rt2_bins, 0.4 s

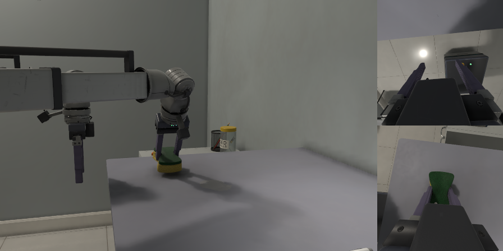R 708 270 47, -1 53 -85, 100 2 0, 39. L 474 275 12, 0 0 -100, 0 -100 0, 80. Camera 526 -657 286, 25 95 -16, 97 -25 0

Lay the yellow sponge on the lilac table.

0 124 146 115 96 128 128 139 128 128 128 128 128 128 0
